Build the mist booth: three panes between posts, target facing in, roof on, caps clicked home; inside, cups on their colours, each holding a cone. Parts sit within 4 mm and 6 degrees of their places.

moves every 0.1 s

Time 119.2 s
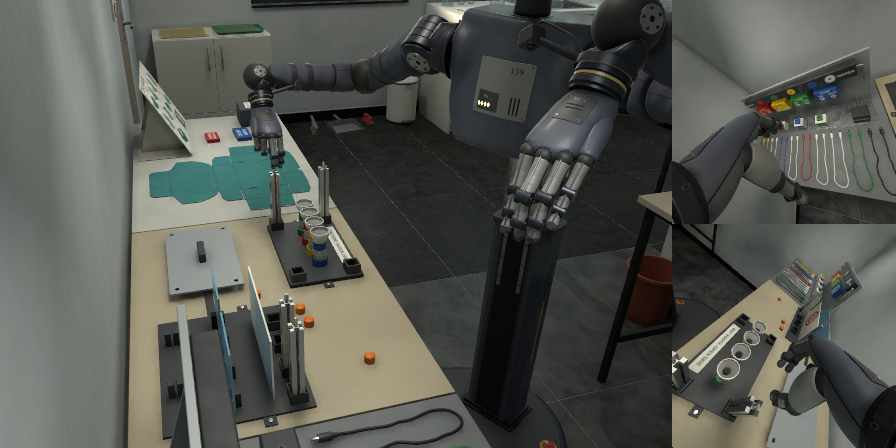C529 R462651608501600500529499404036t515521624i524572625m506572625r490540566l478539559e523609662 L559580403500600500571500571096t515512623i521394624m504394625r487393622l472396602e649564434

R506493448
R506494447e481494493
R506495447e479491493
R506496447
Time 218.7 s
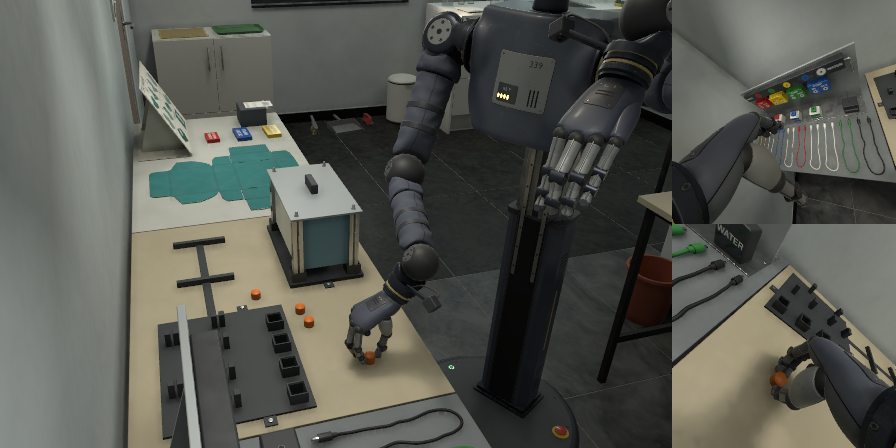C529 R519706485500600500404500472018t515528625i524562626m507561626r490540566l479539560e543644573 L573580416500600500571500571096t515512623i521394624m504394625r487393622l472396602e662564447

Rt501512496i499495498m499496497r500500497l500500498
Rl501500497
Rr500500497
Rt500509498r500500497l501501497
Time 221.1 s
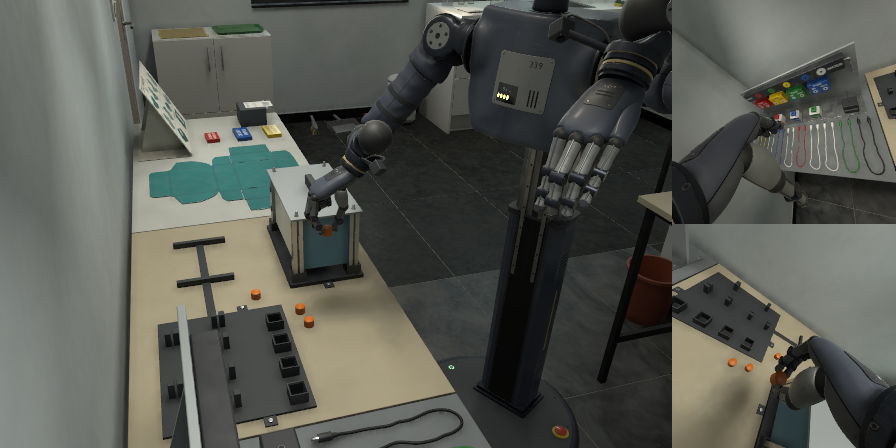C529 R496658538500600499402500482015t515531624i524562625m506560625r490543556l478542551e520640619 L573580416500600500571500571096t515512623i521394624m504394625r487393622l472396602e662565447

R480483548501502500500
R479484548500502500500t501511497m500495498
R479486548500503500500t501508497i498494498m500496498
R479487549500503500500t501510497m500495498
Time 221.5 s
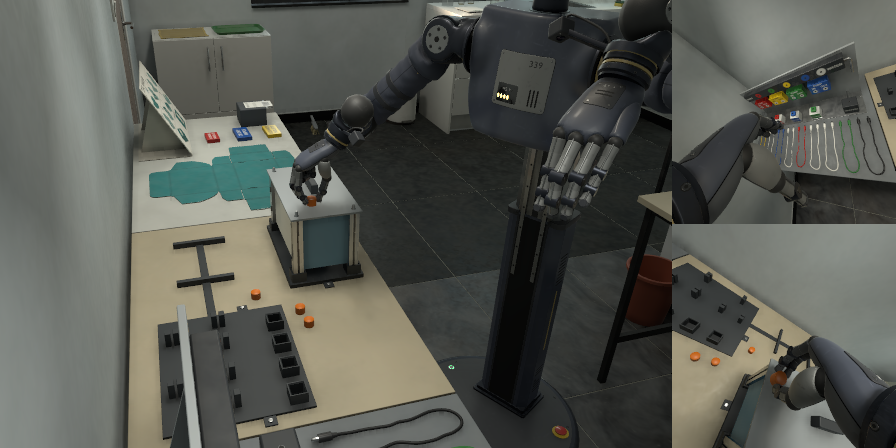C529 R487651560500600499401500486015t515531624i524562625m507560625r490543556l478542551e519632639 L573580416500600500571500571096t515512623i521394624m504394625r487393622l472396602e663564448

R479488549501503500500t501512497i498493498
R479488549501503500500t501511497i499494498
R479490549500503500500t501512497
R479491549500503500500t501514496i499493498m499495498
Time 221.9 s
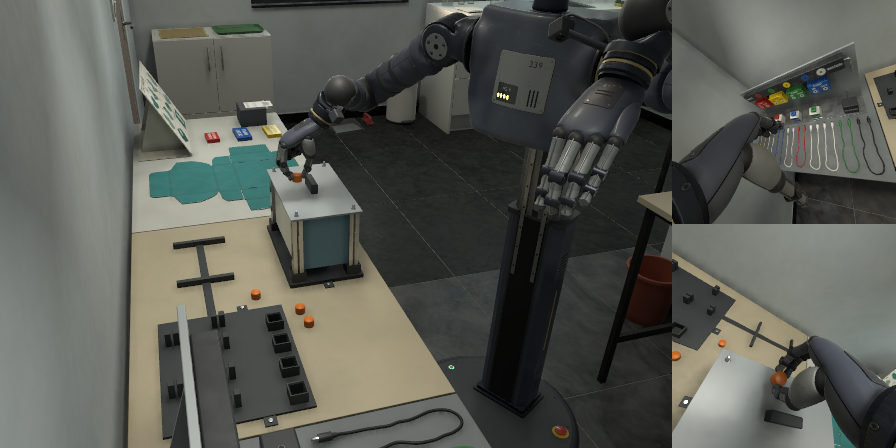C529 R477646581500600500400500490015t515531624i523562625m507560625r490543556l478542551e523620659 L573580416500600500571500571096t515512623i521394624m504394625r487393622l472396602e663564448

R479493550501503500500
R479495551500503500500
R478498551500503501500t501513496i499492498
R478502550501503501500
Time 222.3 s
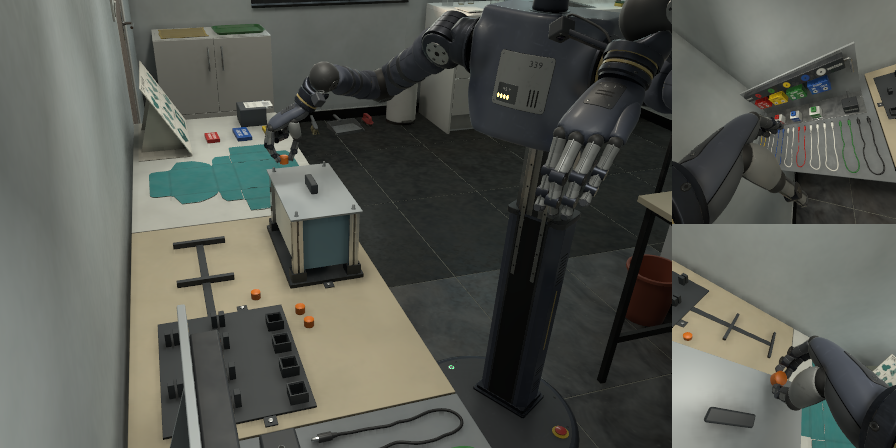C529 R468644603500600499400500494015t515531624i523562625m506560625r490543556l478542551e536618670 L573580416500600500571500571096t515512623i521394624m504394625r487393622l472396602e663564447

R480509547501503500500
R482515542500503500500e520502507
R488519528
R495520514501501501500
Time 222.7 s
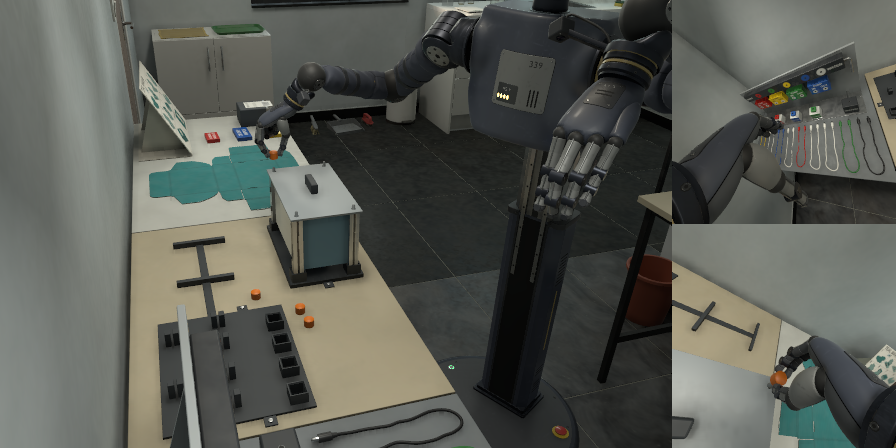C529 R460650620501600499400501497015t515531624i524562626m506560625r490543556l478542551e545619673 L573580416500600500571500571096t515512623i521394624m504394625r487393622l472396602e663564448

R498514505
hold
hold
R501500499
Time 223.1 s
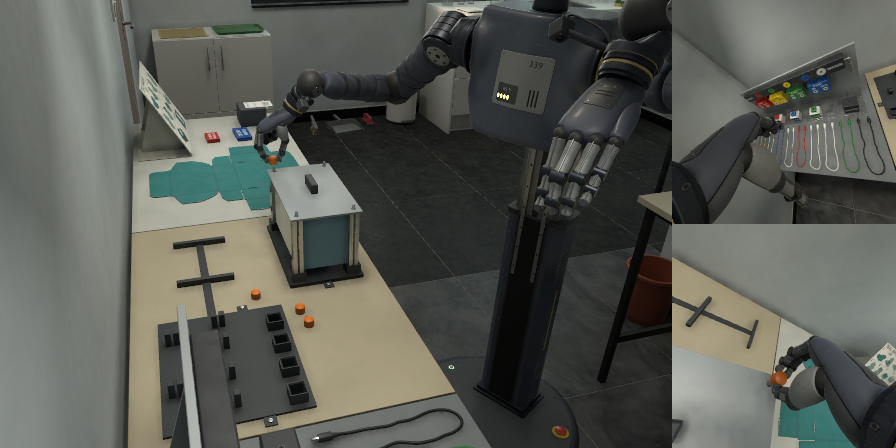C529 R460654622500600500400500498015t515531624i524562626m506560625r490543556l478542551e546620672 L573580416500600500571500571096t515512623i521394624m504394625r487393622l472396602e663564448

hold
hold
hold
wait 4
R501503500t500513496
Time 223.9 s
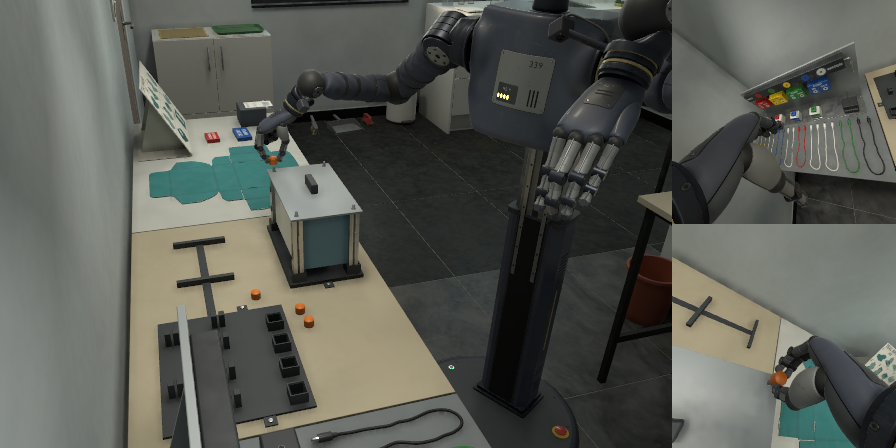C529 R460654622500600500400500498015t515531624i524562626m506560625r490543556l478542551e546620672 L573580416500600500571500571096t515512623i521394624m504394625r487393622l472396602e662564447

R502507500
R501509501
R500508501
R500508500
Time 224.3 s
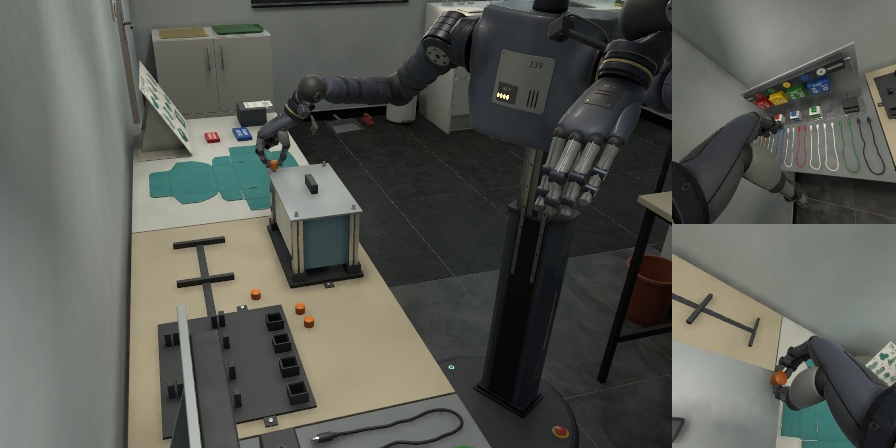C529 R460657622500600500400500498015t514531624i524562626m506560625r490543556l478542551e547621672 L573580416500600500571500571096t515512623i521394624m504394625r487393622l472396602e662564447

R500507500
R500504500
hold
hold
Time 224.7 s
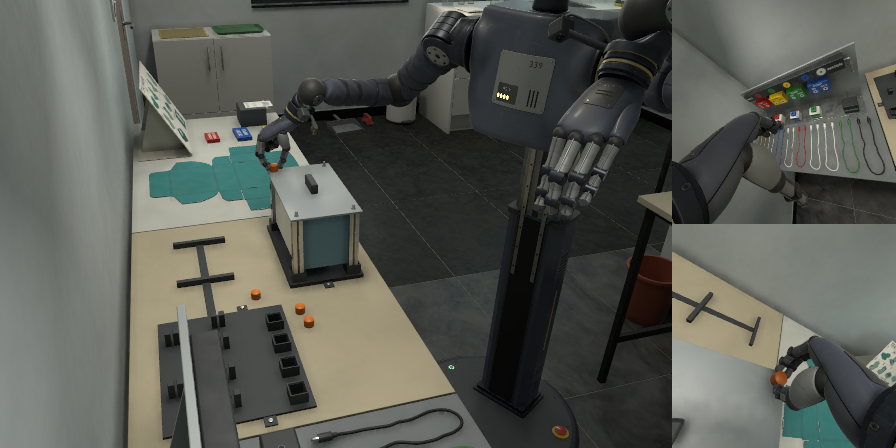C529 R460659622500600500400500498015t514531624i524562626m506560625r490543556l478542551e548622672 L573580416500600500571500571096t515512623i521394624m504394625r487393622l472396602e662564447

Rt501509498i499494498m500496499
Rt500503499i500498499m500499499
Rt500499500i500501500m500501500
Rt500498500i500502500m500502500
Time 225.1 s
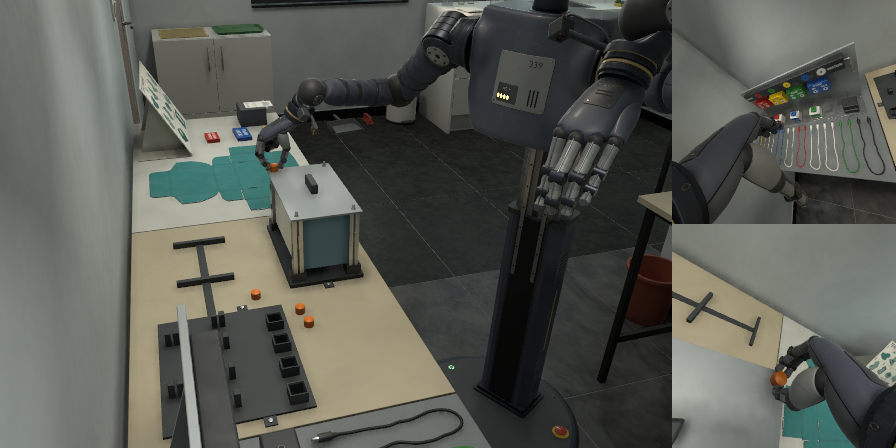C529 R460659622500600500400500498018t514530624i524563626m506561625r490543556l478542551e548622672 L573580416500600500571500571096t515512623i521394624m504394625r487393622l472396602e662564447

Rt500497500i500504500m500503500
Rt500497500m500503500
Rt500498500i500503500m500503500
Rt501500500m500503500r500499502l500499504
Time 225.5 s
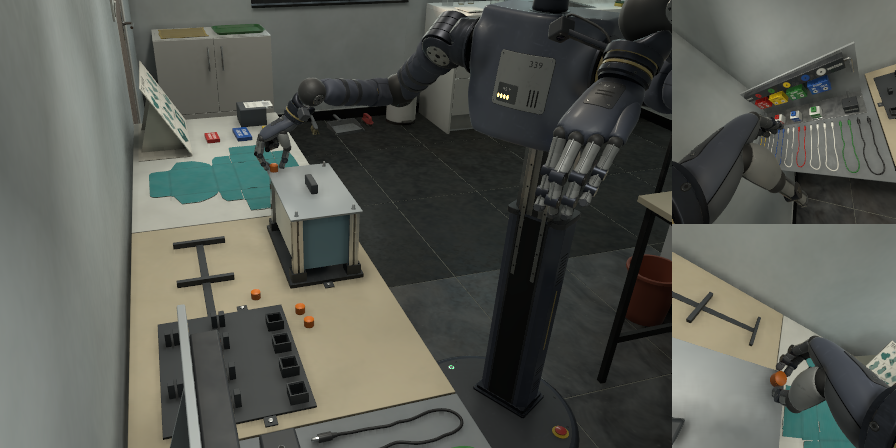C529 R460659622500600500400500498024t514527624i524566625m506565625r490543556l478542551e548622672 L573580416500600500571500571096t515512623i521394624m504394625r487393622l472396602e662564447

Rt501500500r500498506l500499503
Rr500498504l501498506
Rr500498506l501499504
Rr500499505l500500503
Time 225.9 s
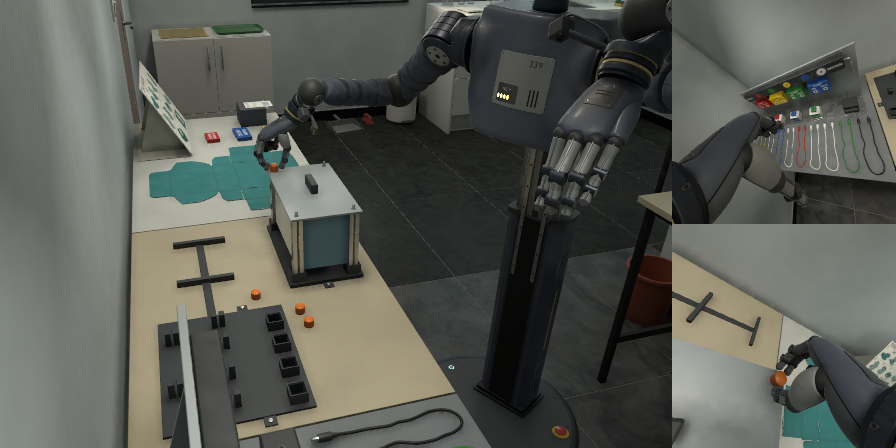C529 R460659622500600500400500498025t515527624i524567625m506567625r490540562l479540557e548622672 L573580416500600500571500571096t515512623i521394624m504394625r487393622l472396602e662564447

Rl500500502
R501499500t500496500i500504500m500504500
R501492500r500500501
R500484498500501500500r500500501l500500501
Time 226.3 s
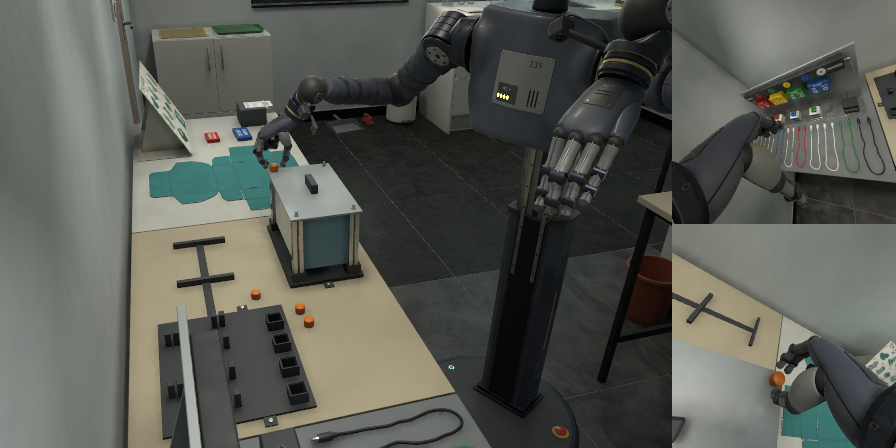C529 R460657622500600500400500498031t514524624i524570625m506570625r490540565l478539559e548622672 L573580416500600500571500571096t515512623i521394624m504394625r487393622l472396602e662564447

R499481489500504500500
R498484477500508500500
R496491463500513499500e463499485
R495498453499517499500
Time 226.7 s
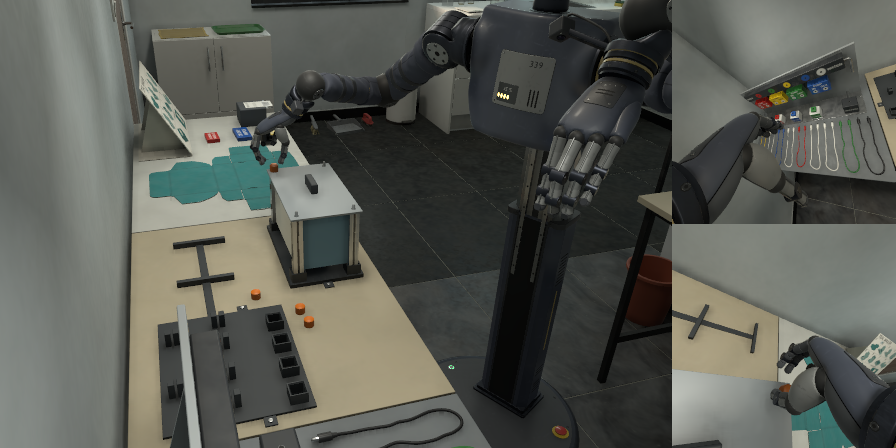C529 R459651609500600500401500513033t514523624i524571626m506570625r490540566l478540559e537621668 L573580416500600500571500571096t515512623i521394624m504394625r487393622l472396602e662564447

R495504449500519500500
R496508450500519500500
R496510450500519500500
R496513449500519500500
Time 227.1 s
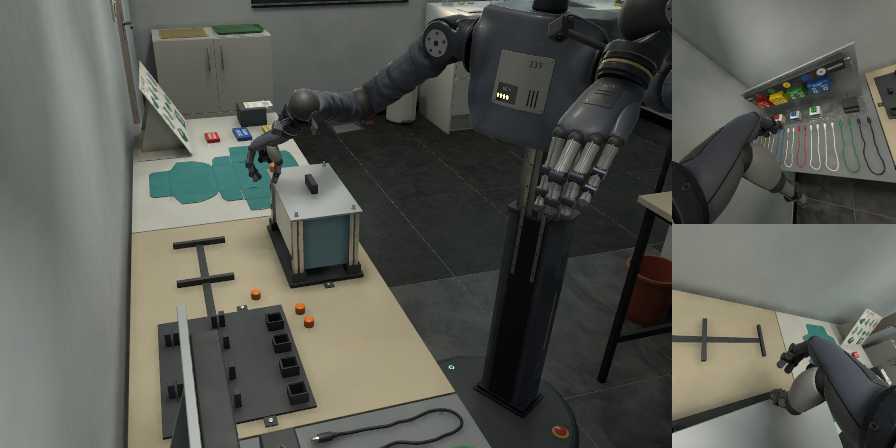C529 R458655588500600500409500542033t514523624i524571626m506571625r490540566l478540559e520626649 L573580416500600500571500571096t515512623i521394624m504394625r487393622l472396602e662564447

R496516448499518500500
R496519448499518500500
R496522449500518500500
R496525451500517500500
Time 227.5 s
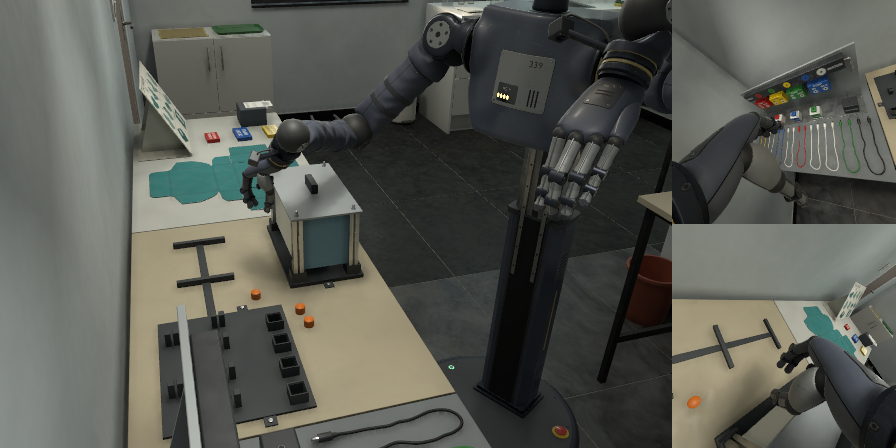C529 R456664565501600500424500565033t514523624i524571626m506571625r490540566l478540559e514635620 L573580416500600500571500571096t515512623i521394624m504394625r487393622l472396602e662564447

R497529454500516501500
R497532457500515501500
R497537462500514500500
R498542467499512500500
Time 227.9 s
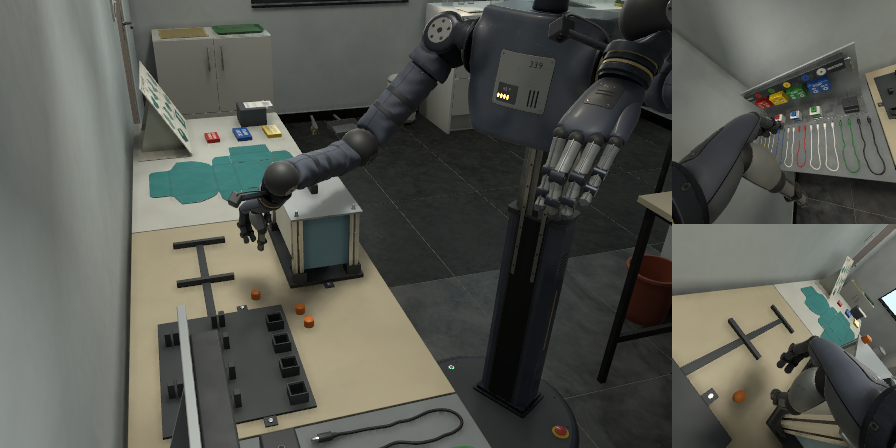C529 R455679547500600500441500581033t514523624i524571626m506571625r490540566l478540559e516636594 L573580416500600500571500571096t515512623i521394624m504394625r487393622l472396602e663564448

R498546475499509500500
R499546483500507500500
R499538491500504501500
R500528497
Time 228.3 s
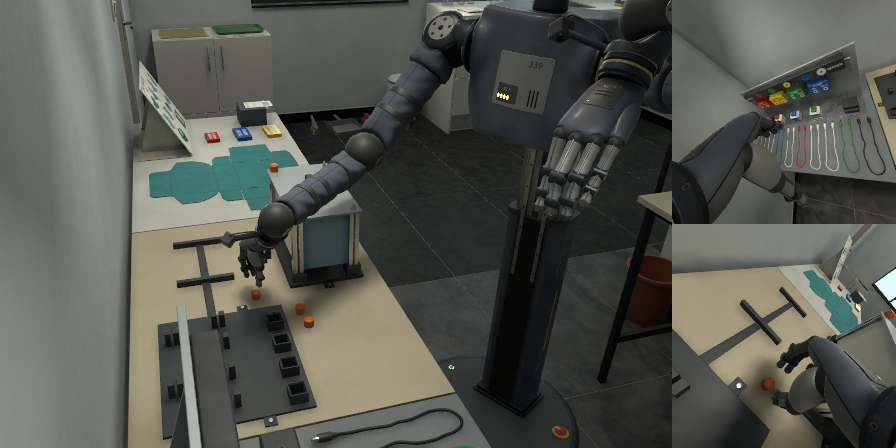C529 R454697540500600500448499586033t514523624i524571626m506571625r490540566l478540559e519633579 L573580416500600500571500571096t515512623i521394624m504394625r487393622l472396602e663564448

R500515501
R500506501
hold
hold
hold
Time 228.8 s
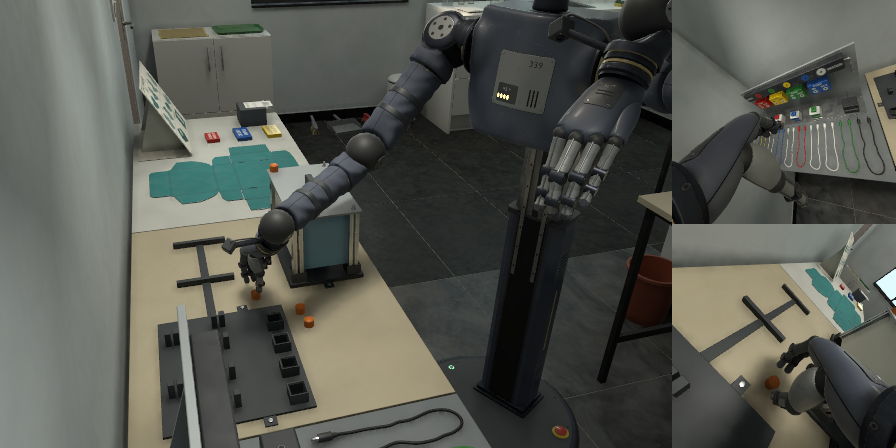C529 R454699540500600500448500585033t514523624i524571626m506571625r490540566l478540559e519633578 L573580416500600500571500571096t515512623i521394624m504394625r487393622l472396602e663564448

R500506501
R500513502
R501516502
R500514501
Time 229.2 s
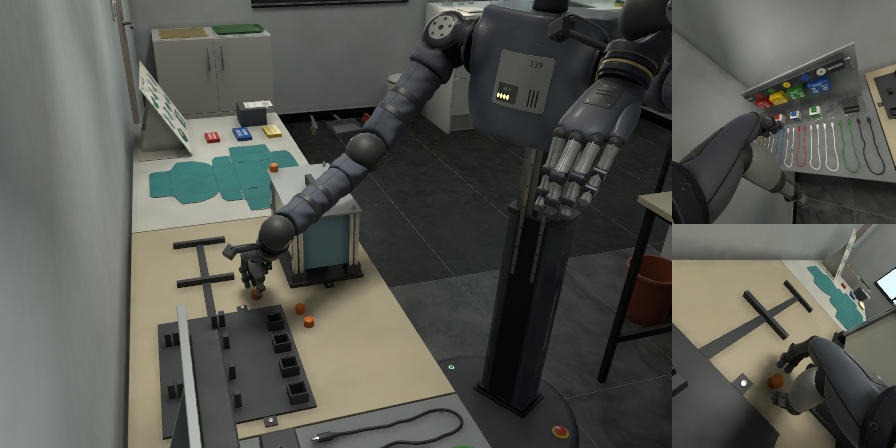C529 R454704540500600500448500585033t514523624i524571626m506571625r490540566l478540559e520632576 L573580416500600500571500571096t515512623i521394624m504394625r487393622l472396602e663564448

R500508501
hold
hold
Rt501504500i500495500m500496500
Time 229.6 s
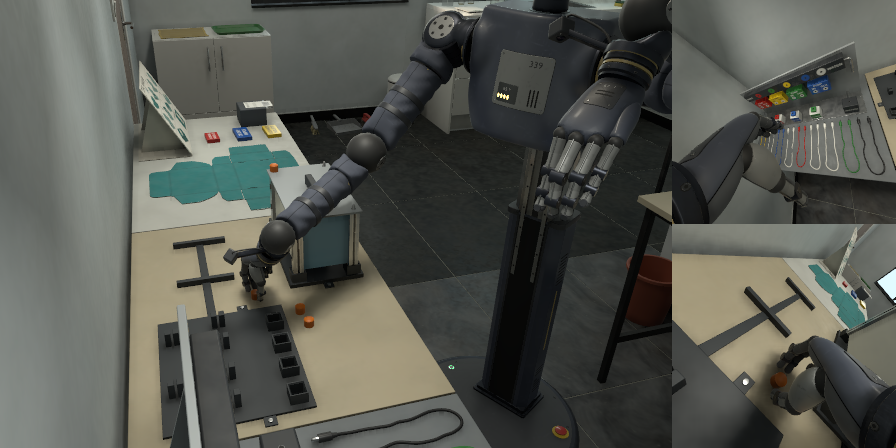C529 R454706541500600500448500585033t514523624i524571626m506570625r490540566l478540559e520632575 L573580416500600500571500571096t515512623i521394624m504394625r487393622l472396602e663564448

R500500500t501505500m500495500
Ri500494500m500495500
Rt500504500i500494500m500495500
Rt500503500i500494500m500495500
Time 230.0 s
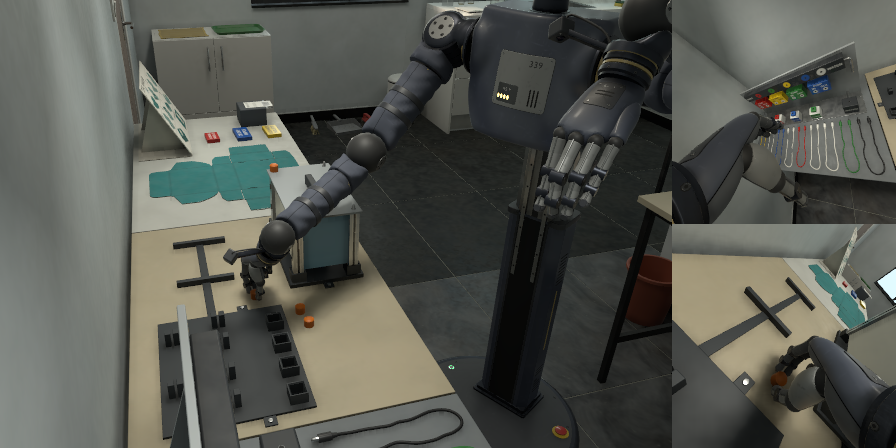C529 R454706540500600500448500585020t515529624i524563626m506564625r490540566l478540559e520632575 L573580416500600500571500571096t515512623i521394624m504394625r487393622l472396602e663564448

Rt500503500i500494500m500495500
Rt500499500i500499500m500495500
Rt500501500i499498500m500499500
Rt500507498i499496498m500498498r500500499
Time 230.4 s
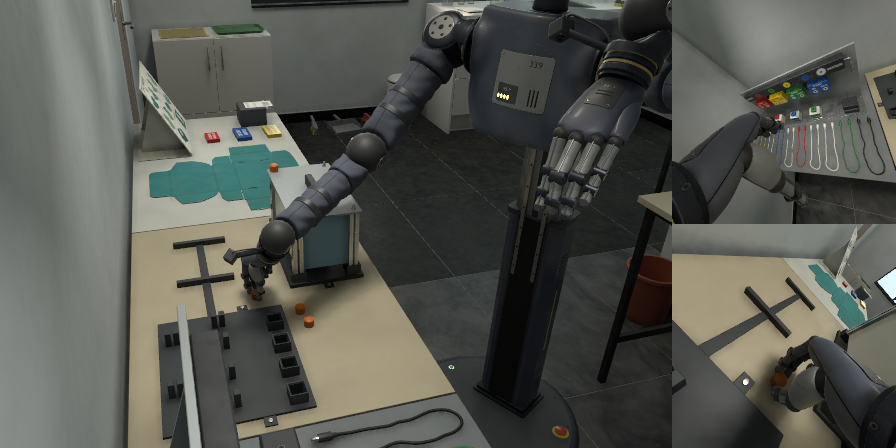C529 R454706540500600500448500585018t515528625i524561626m506561626r490540566l478540559e520632575 L573580416500600500571500571096t515512623i521394624m504394625r487393622l472396602e663564448

Rt501513497i499493498m500497498r500500497l501500497
Rt501511497i499495498
Rt501511497i499495498m500496498r500500497
Ri499494498m500495498r500500497l501501498
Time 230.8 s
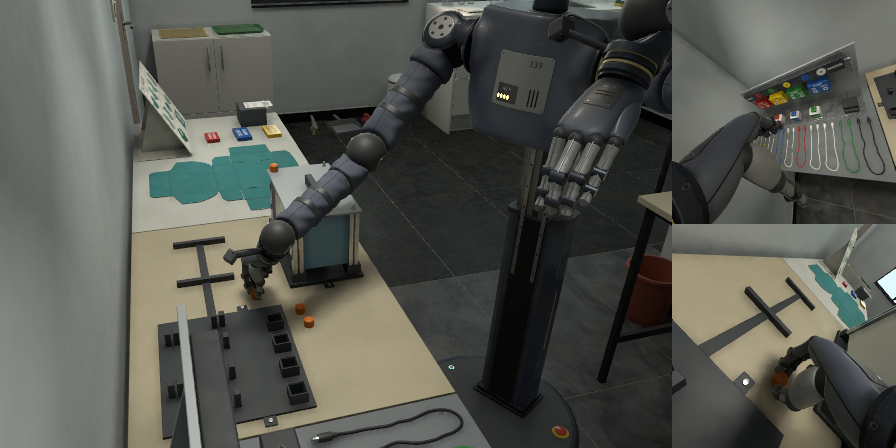C529 R454706540500600500448500585016t515530624i524560625m506561625r490540563l479540557e520632575 L573580416500600500571500571096t515512623i521394624m504394625r487393622l472396602e663564448

Rl501501498
Rr500500497l500500498
R500499500t501511497r500500497l500500498
R500492500l500500498
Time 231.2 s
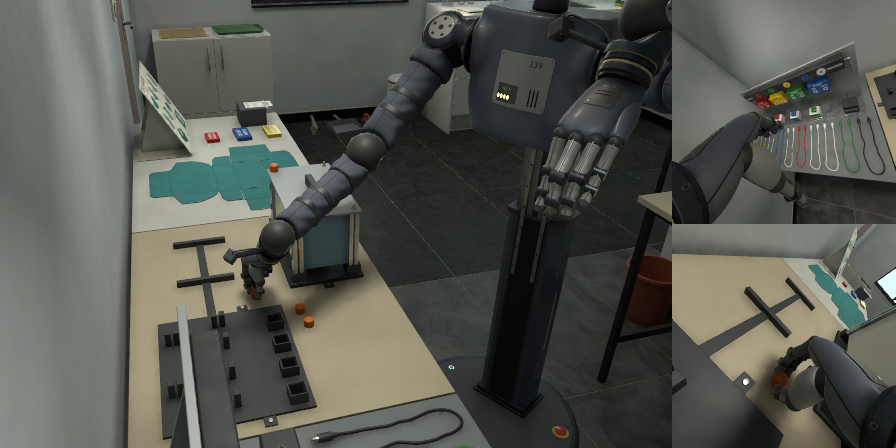C529 R454706540500600500448500585015t515530624i524560625m506561625r490540559l479540554e520632575 L573580416500600500571500571096t515512623i521394624m504394625r487393622l472396602e663564448

R500482501t502512497m500494498r500501497l500501498
R501468501l500501498e496505518
R502457502500498499500t502513497i498493498
R504451503500496499500t502514496r499501499l500501499
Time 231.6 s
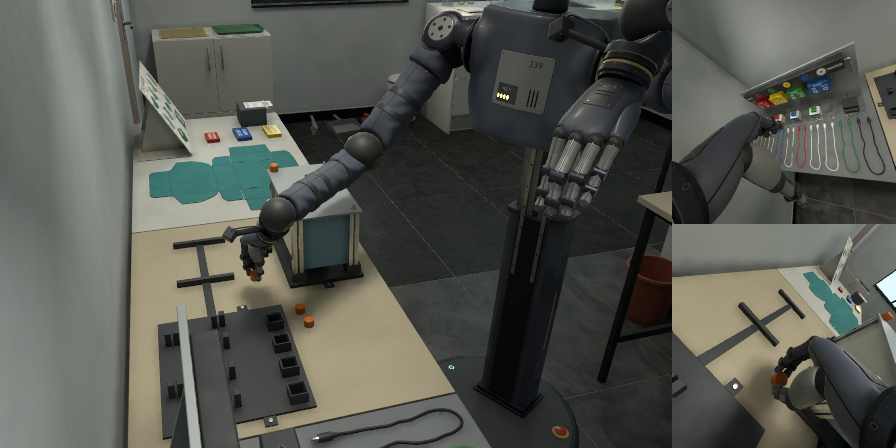C529 R455690541500600500446500584015t515530624i524560625m507561625r490541557l478541552e518634582 L573580416500600500571500571096t515512623i521394624m504394625r487393622l472396602e662564447

R507448505500493500500
R511447507500490500500m499493497r499502499
R514449508500487499500e504508518
R515456509500486499500e525519501
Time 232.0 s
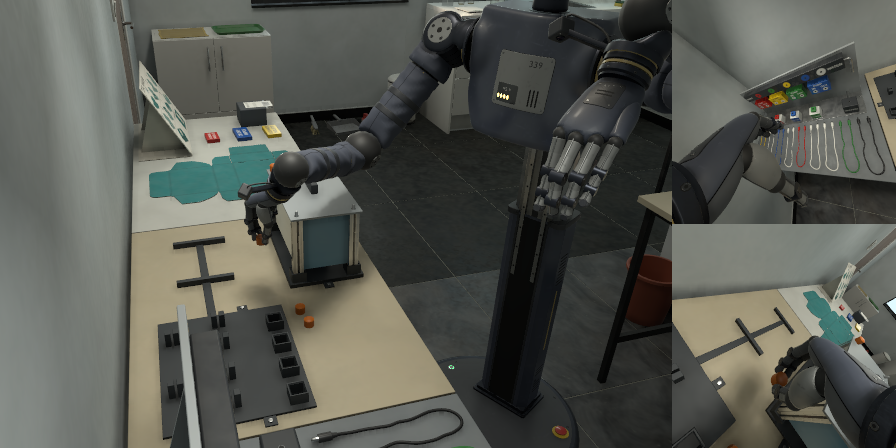C529 R460668544500600499433501574015t516530624i524560626m506561625r490543556l478542551e518637592 L573580416500600500571500571096t515512623i521394624m504394625r487393622l472396602e662564447

R516464510500485500500e537523490
R518470513501484500500e533519494
R519473514501483500500e525515503
R520478514501482500500e519512510
